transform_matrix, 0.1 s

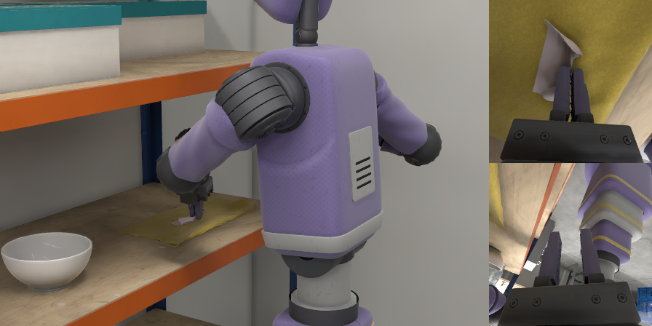R 198 -239 885, 15 35 -92, -80 -51 -32, 20. L 384 -159 822, 20 -35 -92, -97 -21 -13, 2. Camera -551 1138 1289, 52 -83 -22, -85 -53 0
right matrix: 0.587 -0.795 0.151 0.198 -0.784 -0.513 0.349 -0.239 -0.200 -0.324 -0.925 0.885; gripper: 0.020
left matrix: 0.147 -0.969 0.200 0.384 -0.913 -0.210 -0.349 -0.159 0.380 -0.131 -0.916 0.822; gripper: 0.002

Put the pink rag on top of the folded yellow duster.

right matrix: 0.587 -0.795 0.152 0.198 -0.784 -0.513 0.349 -0.239 -0.199 -0.324 -0.925 0.885
left matrix: 0.146 -0.969 0.202 0.384 -0.912 -0.210 -0.351 -0.159 0.383 -0.133 -0.914 0.826; gripper: 0.016
